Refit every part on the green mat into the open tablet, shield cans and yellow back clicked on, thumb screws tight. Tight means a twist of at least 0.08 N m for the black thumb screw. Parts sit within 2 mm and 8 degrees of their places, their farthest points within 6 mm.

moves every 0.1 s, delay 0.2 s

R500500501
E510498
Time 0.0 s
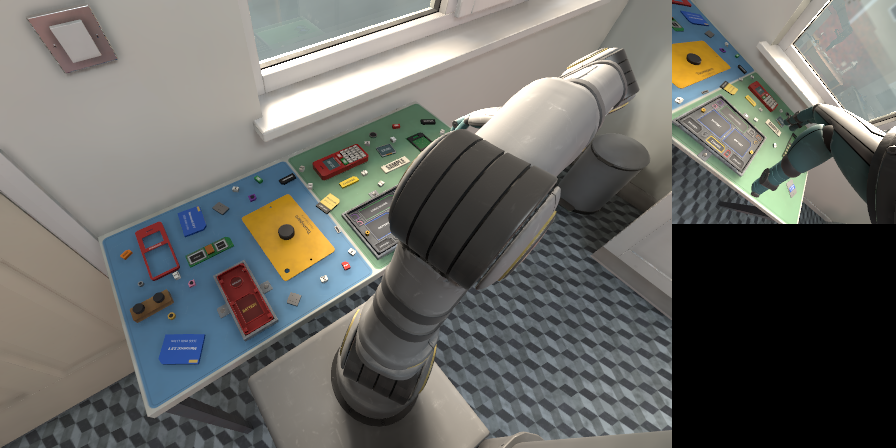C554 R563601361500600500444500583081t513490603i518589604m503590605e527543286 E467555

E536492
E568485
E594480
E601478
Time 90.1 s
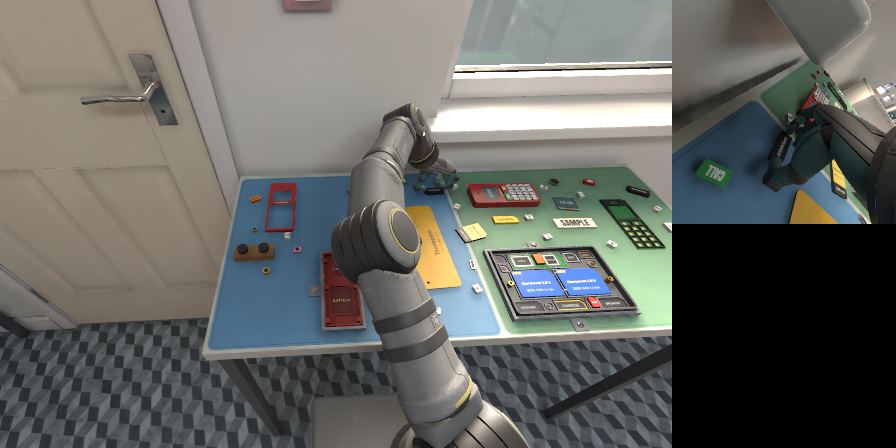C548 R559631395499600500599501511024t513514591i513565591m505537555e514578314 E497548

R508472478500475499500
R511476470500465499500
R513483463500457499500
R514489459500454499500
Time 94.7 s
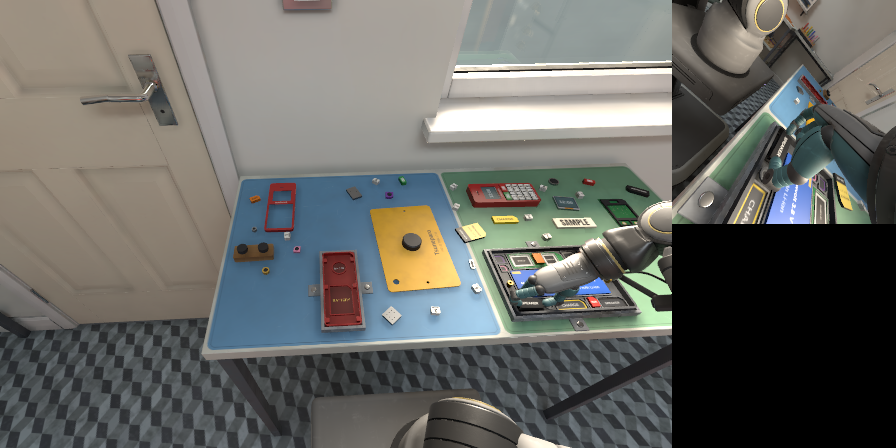C548 R584628320489599499401489496025t513514591i513565591m505538553e602600249 E497548

R502500499
R501500499
hold
hold
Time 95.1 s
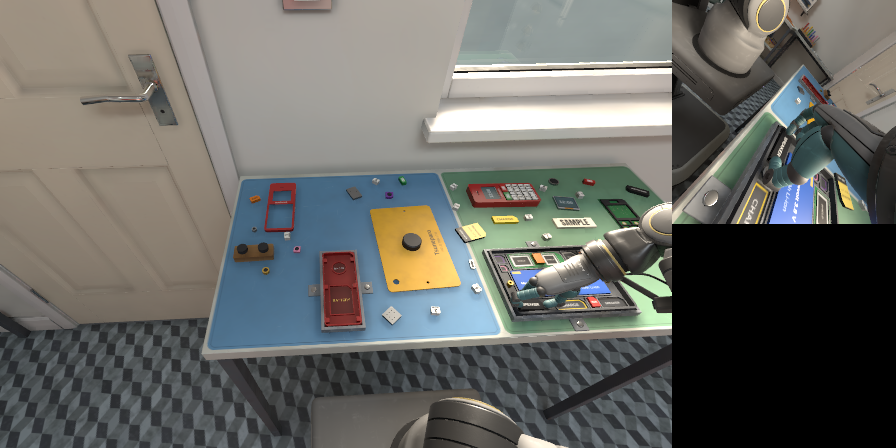C548 R585628319489599499401489495025t513514591i513565591m505538553e602600249 E497548

R499500502
hold
hold
hold
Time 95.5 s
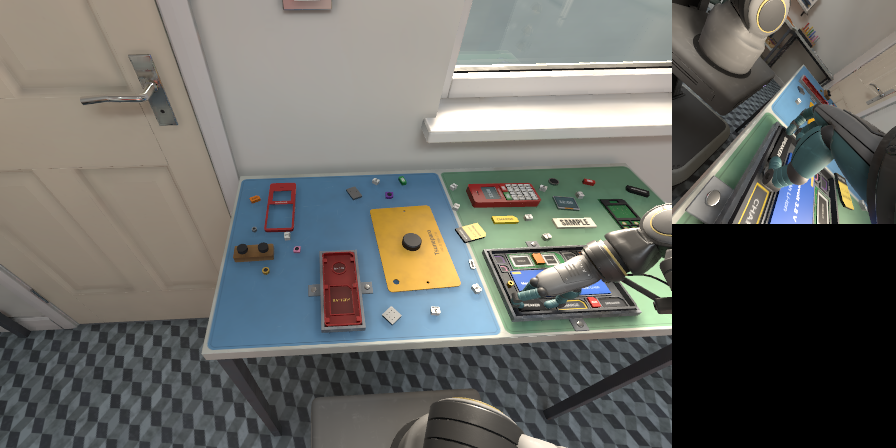C548 R585628319489599499401489495025t513514591i513565591m505538553e601600249 E497548

hold
Rt500502500i501497499
R500499500t501500500i500499500
R500498500t500499500i500501500
R500497500t498498500i499502500
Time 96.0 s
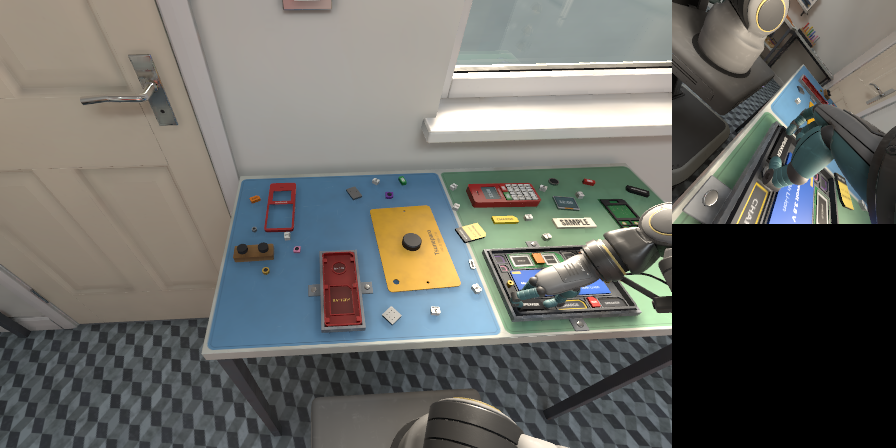C548 R585628319489599499401489495025t513514591i513565591m505538553e602600249 E497548

R500495501t499497500i499503500
R499491502i500503500m500499504
R494485508500505500500i500502500m500500505
R488481517500511499500m500500505
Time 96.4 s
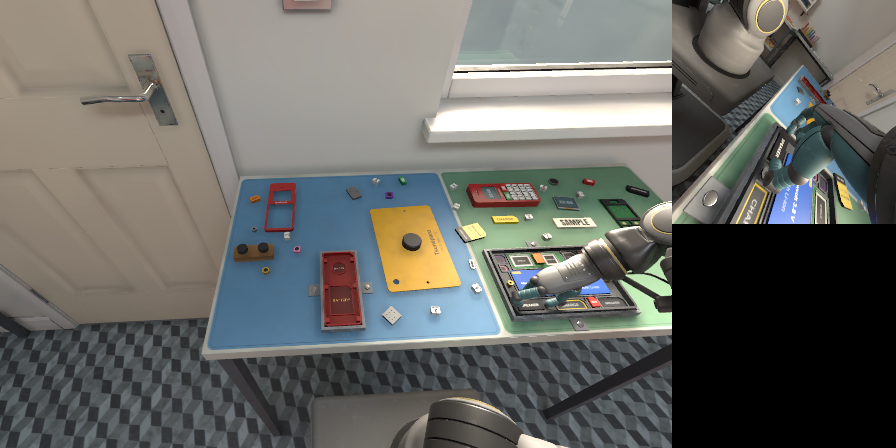C548 R585628319489599499401489496028t512512591i513567592m505538553e601599249 E497548

R477481531500520499500m500500505
R468485544500529498500
R460491554500536498500m500500503
R456496560500540498500
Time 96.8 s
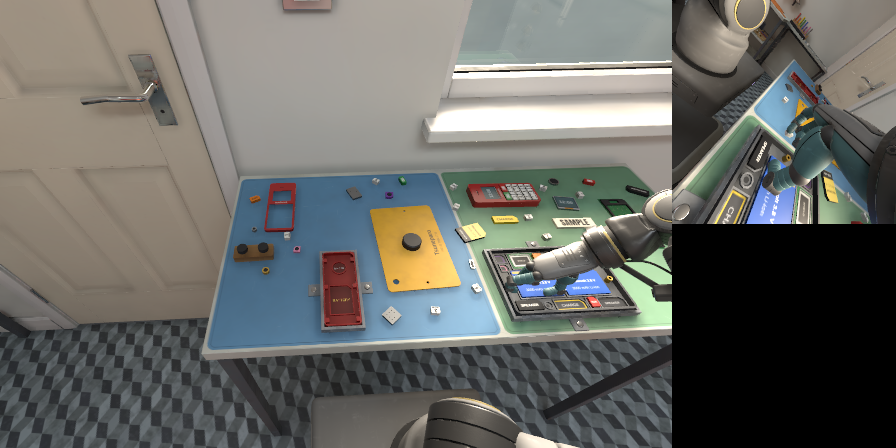C548 R581622324490600500401490506030t513510591i513568591m505537559e601596250 E497548

R453498564500542498500m500500501
R452499565500543498500
R452500565499543498500
R452500565499544499500
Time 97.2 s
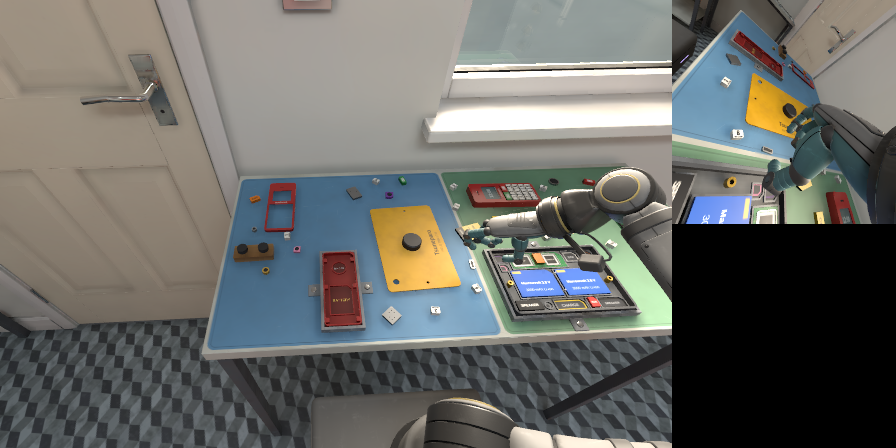C548 R568620343494600503412494547030t513510591i513568591m505537562e598586255 E497548

R452501566499544499500
R453501565499543499500e431443550
R454501563500542498500e423454553
R457500560500540499500e429471552
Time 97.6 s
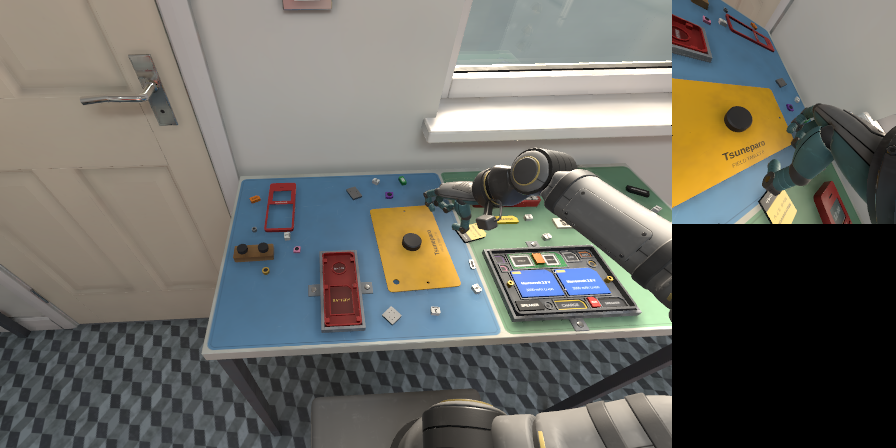C548 R552620364498600501445498584030t513510591i513568591m505537562e586567267 E497548

R463502553501534499500e440486547
R470505544502528499500e455497541
R480509529502519499500
R489511516501511499500
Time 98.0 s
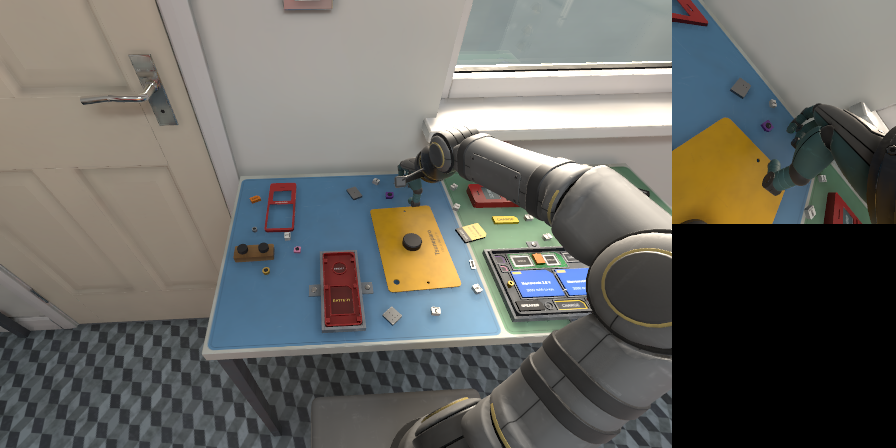C548 R538621384499600499488501599030t513510591i513568591m505537562e564555285 E497548

R496510507
R499505503500502500500
R500502501
hold
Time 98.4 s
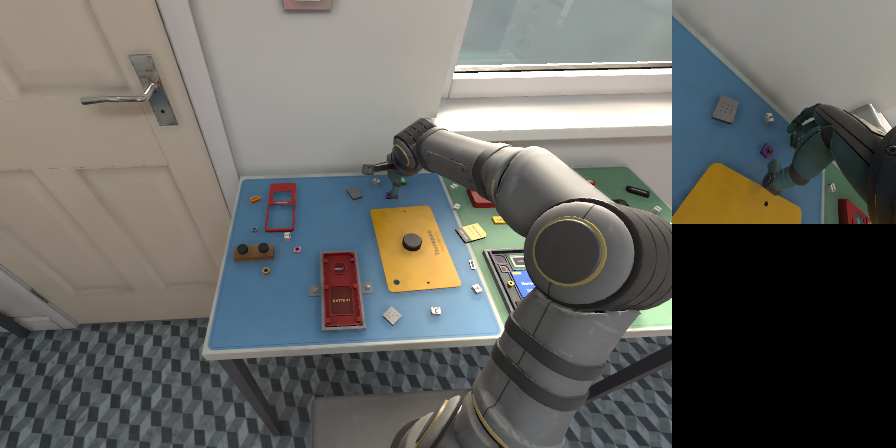C548 R532625392500600500505500600030t513510591i513568591m505537562e557556293 E497548

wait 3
R501500500
hold
hold
R501500500t501505500i501495500
R501502500
R500504500t500505500i500495500
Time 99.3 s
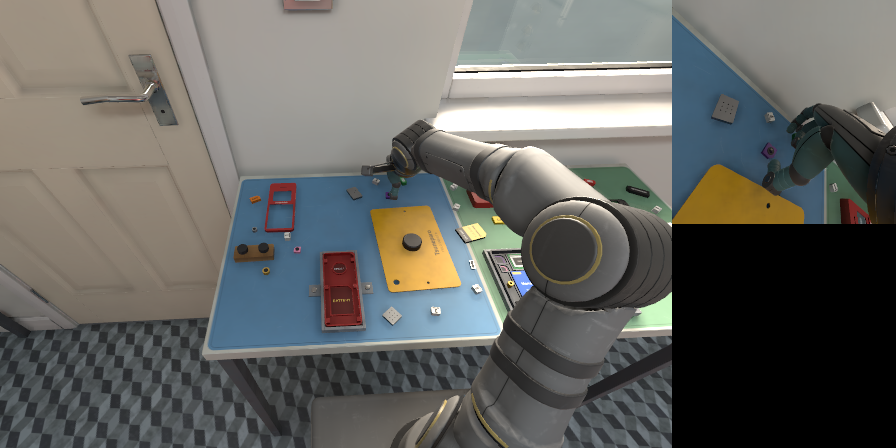C548 R532625392500600500505500600029t513511591i513568591m505537562e556556294 E497548

R500506500t500503500i500495500
R500506501i500495500
R500506501
R500506500t500502500
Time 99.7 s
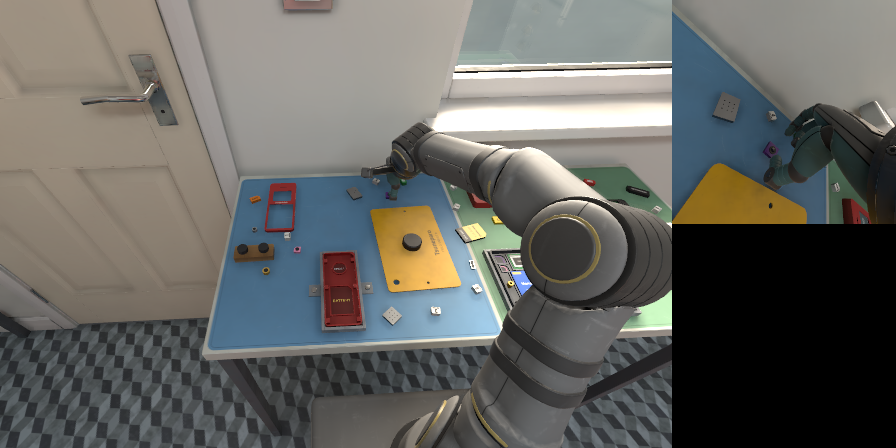C548 R532626392500600500505500600021t513516591i514562592m505537562e556556294 E497548

R500506500t501502500
R500506500t500500499i500499500
R500506500t501504498i501495498m500500499
R500506500t500500499i500499500m500499500
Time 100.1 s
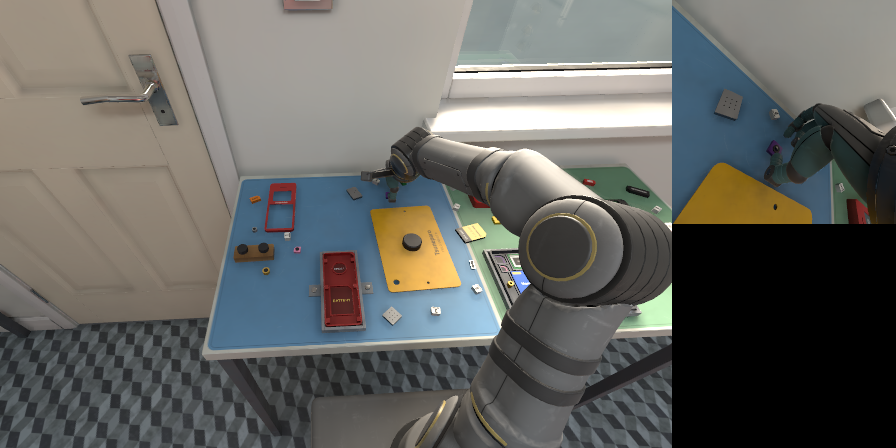C548 R532629392500600500505500600017t514518591i514559592m505537562e556557294 E497548

R500506500t500504500i500496499m500500499
Rt500500501i500503501m500500501
hold
hold
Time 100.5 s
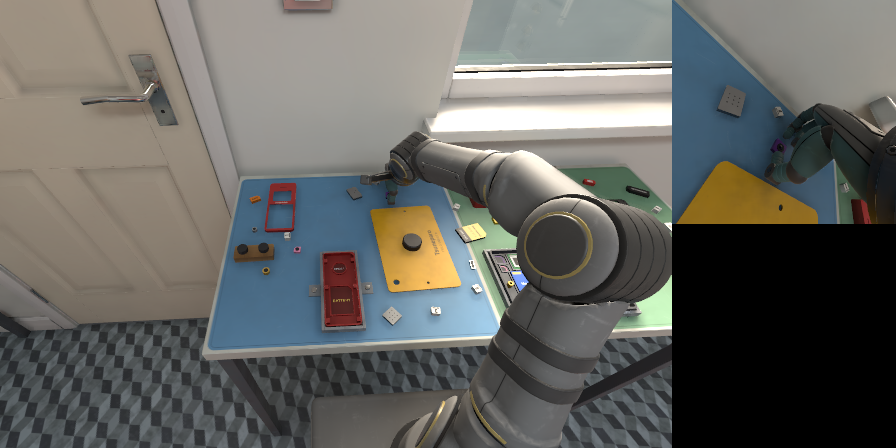C548 R532631392500600500505500600013t514521590i514556591m505536562e556557295 E497548

hold
Rt500502500i500498500
Rt501505500i500495500
Ri500495500
Ri500495500
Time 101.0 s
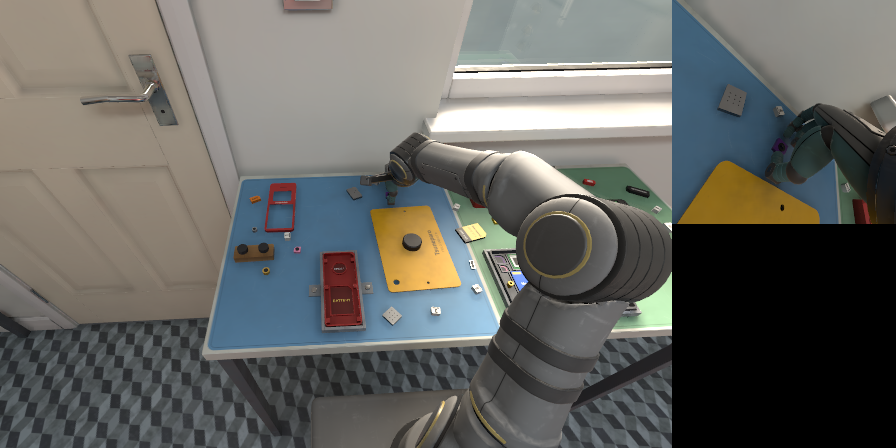C548 R532631392500600500505500600014t514521590i514558592m505537563e556557295 E497548

Ri501495500
Rt500501500i501495500
Rt500502500i501495500
Rt500503500i500495500
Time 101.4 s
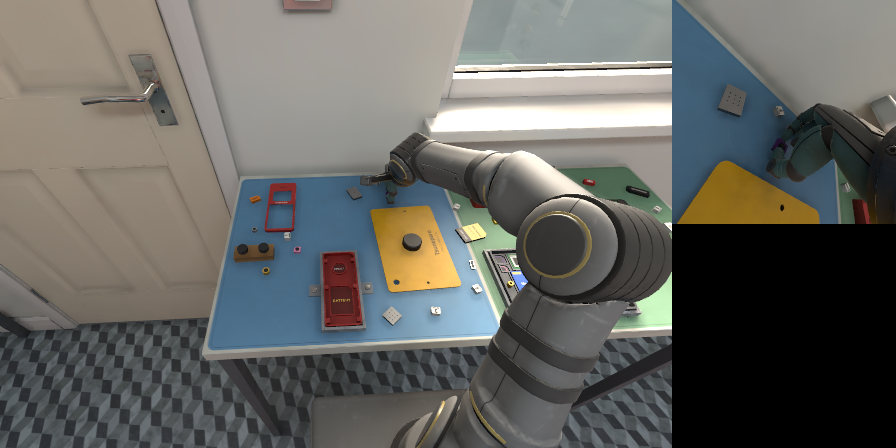C548 R532631392500600500505500600006t515525590i515552592m505536563e556557295 E497548

Rt500503500i500495500
Rt500500499i500499499
Rt500502498i501498498m500500498
Rt500504498i501496498m500500497
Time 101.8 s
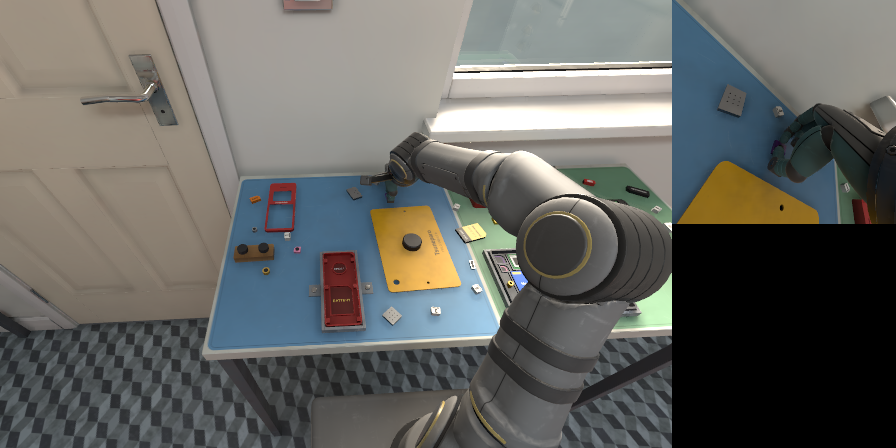C548 R532631392500600500505500600003t515527591i515547592m505536563e556557295 E497548

hold
Rt500502499i500497499m500500497
Rt500502499i500498499
Rm500500498
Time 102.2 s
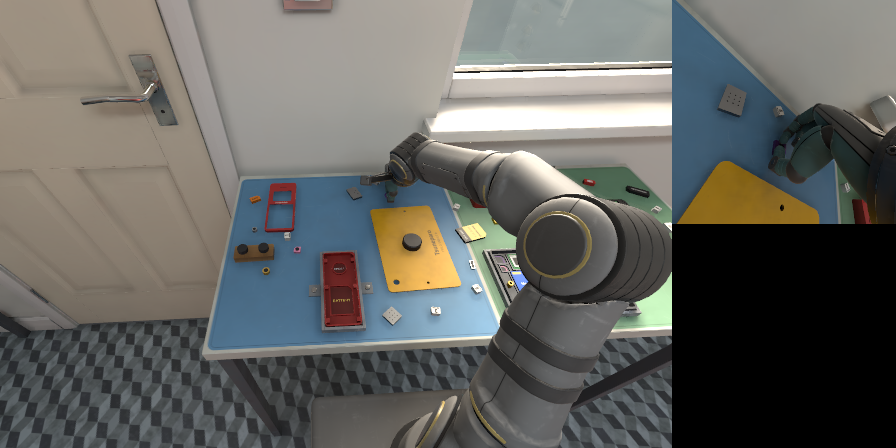C548 R532631392500600500505500600001t515527590i516546591m505537560e556557295 E497548

hold
hold
R500498500t500501500i500499500
R500494500t500501500i500499500
R501488501500501500500t500499500i500501500
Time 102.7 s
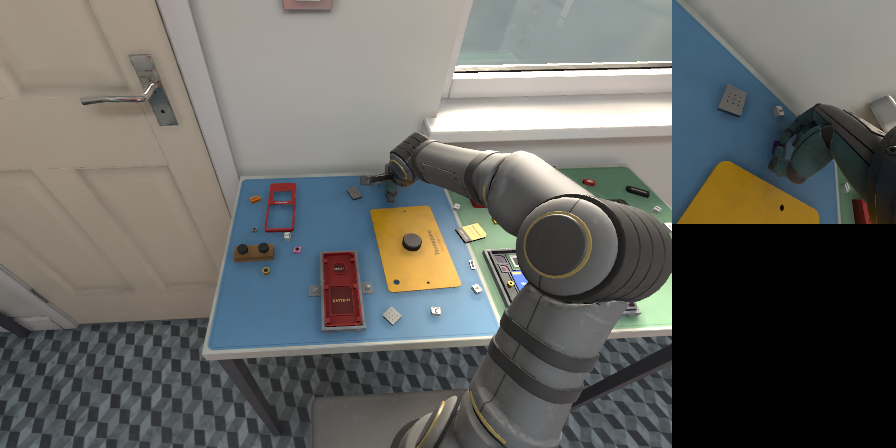C548 R532631392500600500505500600001t514527590i516546591m505537558e556557295 E497548

R501484501t500498500i500502500
R501486501t500497500i500503500
R502490500t500493500i499510500m500500502
Rt499493500i498511500m500500504
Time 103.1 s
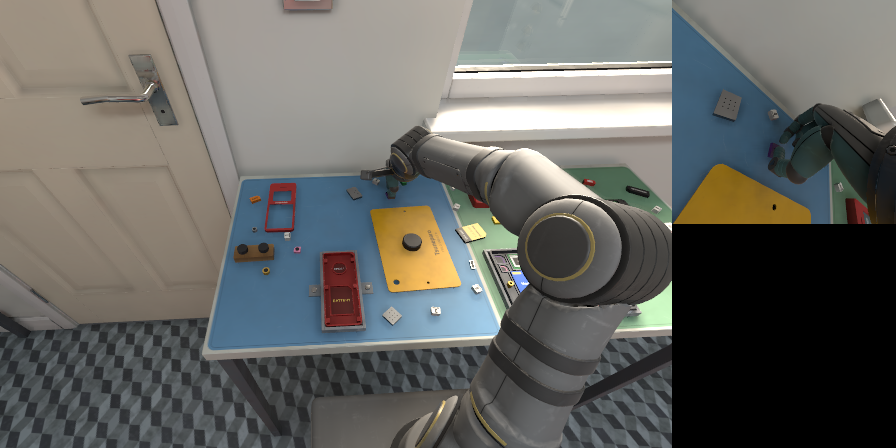C548 R532627392500600500506500600003t514526590i516547592m505537557e556557294 E497548

Rt500496500
hold
Rm500500501
Rm500500501
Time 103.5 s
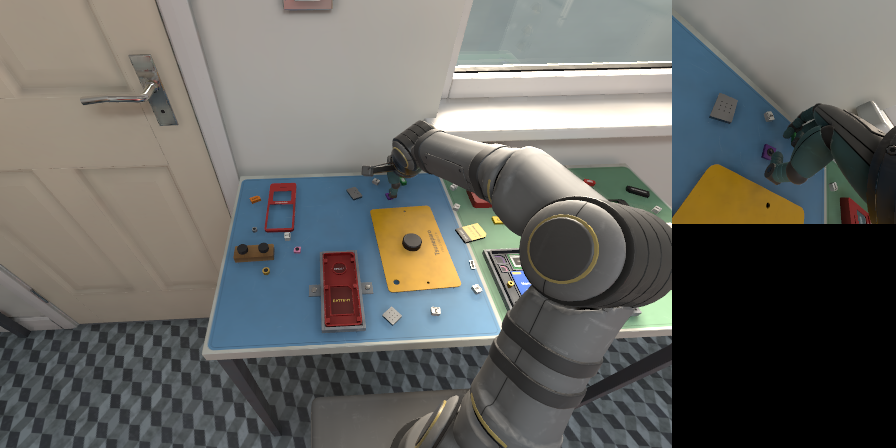C548 R533626392500600500506500600015t514520590i514558592m505536561e556556294 E497548

hold
R500500500500497500500
R500502500500491500500
R500504499499485500500
R499505499499481500500
R499505499500481500500
